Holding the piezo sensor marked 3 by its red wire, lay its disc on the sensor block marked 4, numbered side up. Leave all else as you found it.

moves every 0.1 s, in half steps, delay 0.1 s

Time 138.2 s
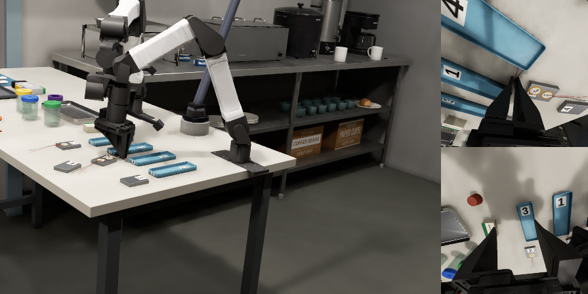C516 R438606685501600502566501424075 L446629634494600505454502411008

L493474493
L491474494
hold
hold
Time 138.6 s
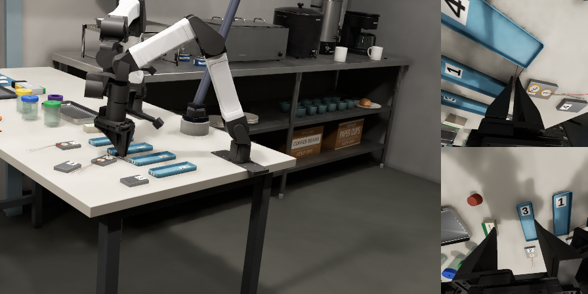C516 R438606685501600502566501424075 L446628633494600505454502411008

hold
L499492498496500498500
L503500501496500493500
L506504498496500490500
L506510501495500489500
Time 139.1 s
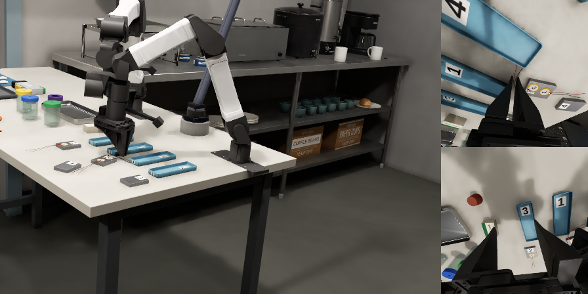C516 R438606685501600502566501424075 L446627633495600504454501411008

L507516503
L507518503
L507514503
hold
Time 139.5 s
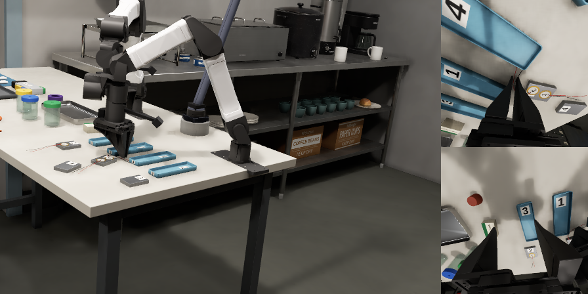C516 R438606685501600502566501424075 L446628633498600502454501411008

hold
hold
L501500502503500505500
L497494502506500513500
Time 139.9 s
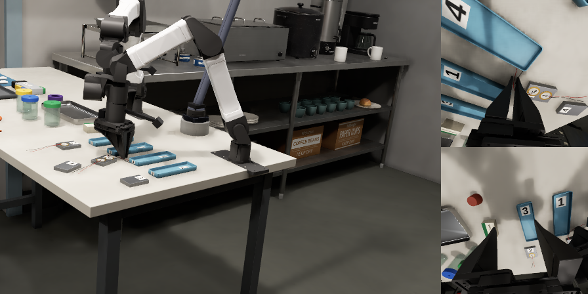C516 R438606685501600502566501424075 L447629633499600502454501411008

L494490506507500515500
L494486502505500516500
L494488499
L496490498
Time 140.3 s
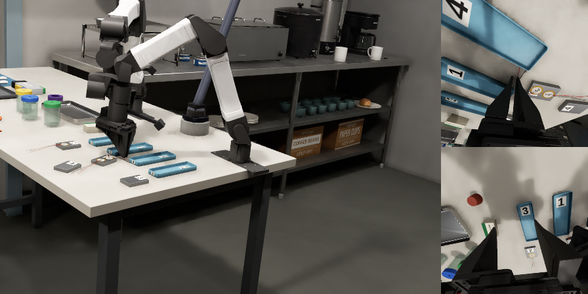C516 R438606685501600502566501424075 L447629634492599506454502411008

hold
hold
L503504501502500499506
L511514502501500494500
L511516502
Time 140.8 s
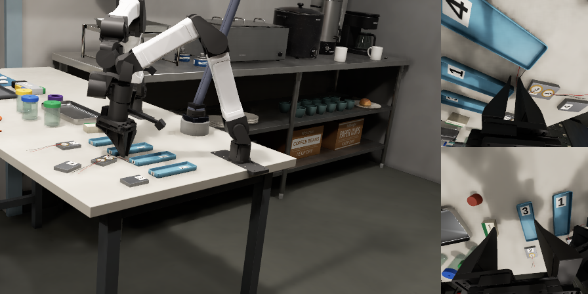C516 R438606685501600502566501424075 L447628634492599506454502411014

hold
hold
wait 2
L506512501502500496503
hold
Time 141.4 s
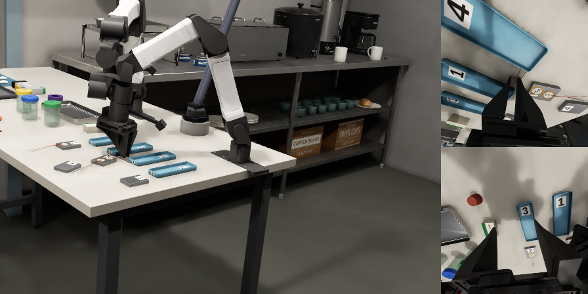C516 R438606685501600502566501424075 L447629634493600506454502411014

L506514501
L506514501
L506516501501500494500
L506516501
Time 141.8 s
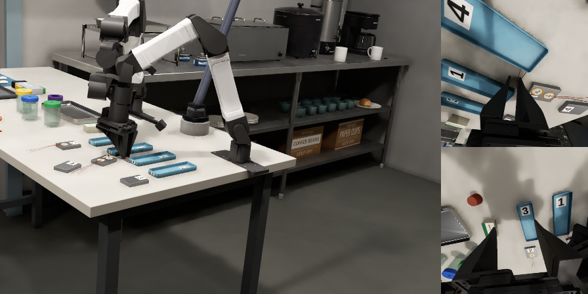C516 R438606685501600502566501424075 L447629634493600507454503411017

hold
L504514500
L506514501
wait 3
L506516501501500494500
hold
L506516498501500494483
hold
hold
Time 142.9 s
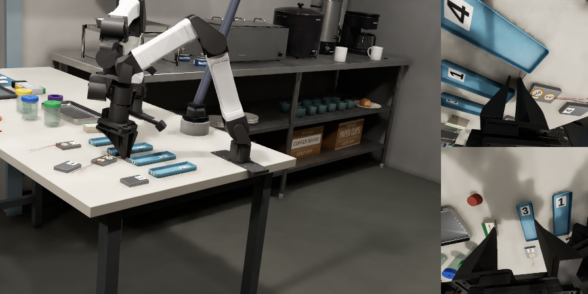C516 R438606685501600502566501424075 L448630634494600506454503411011

hold
L508512505504498495500
L502494506503498498500
L496472505502500503500
L494448499
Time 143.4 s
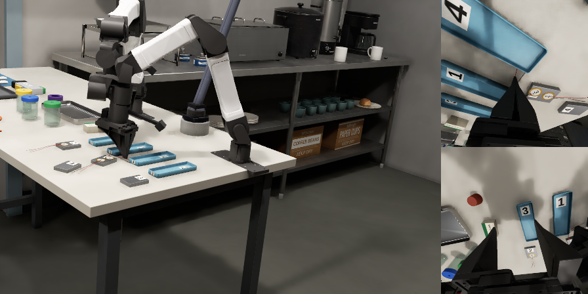C516 R438606685501600502566501424075 L447629634494600506454502411000

L494430494
L490422488502500503500
L491422478504500502500
L490422473503500501500
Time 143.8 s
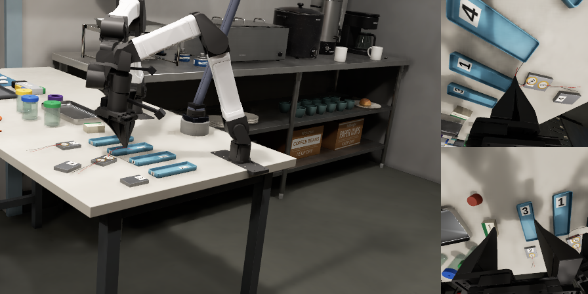C516 R438606685501600502566501424075 L447619633495600507454503411000

L494428475
L496452483
L501478490
hold
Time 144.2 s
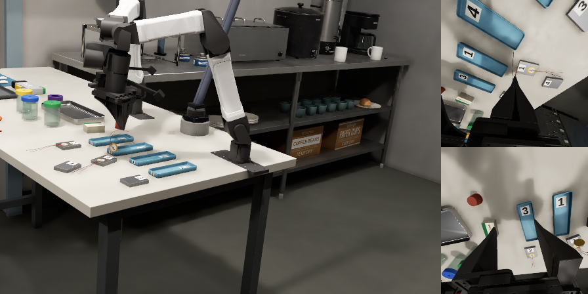C516 R438606685501600502565501424075 L445607629493600507454503411000

hold
hold
L499502498
hold
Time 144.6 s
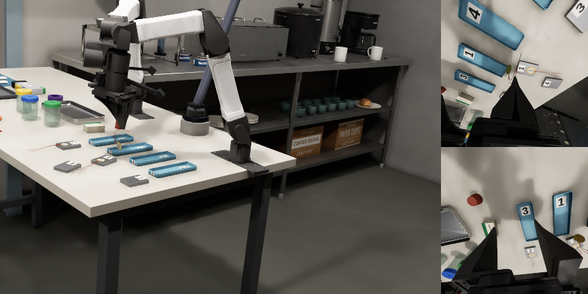C516 R438606685501600502566501424075 L446606628493600507454503411000

hold
hold
hold
hold
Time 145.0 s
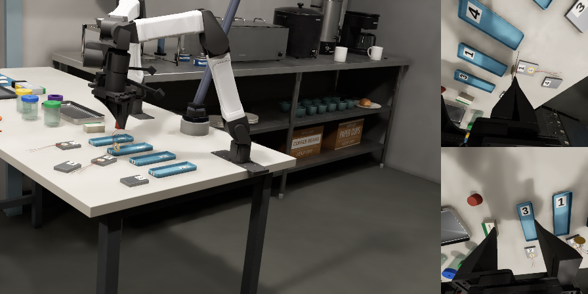C516 R438606685501600502566501424075 L445606628493600507454503411000

hold
hold
hold
hold
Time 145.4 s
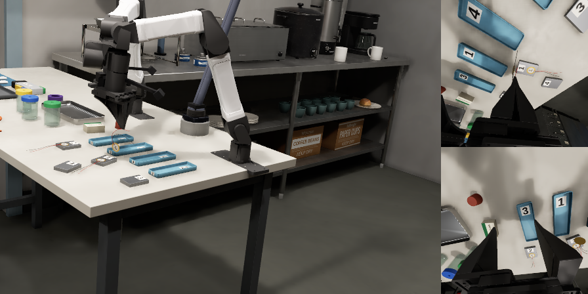C516 R438606685501600502566501424075 L445606628493600507454503411000

hold
hold
hold
hold
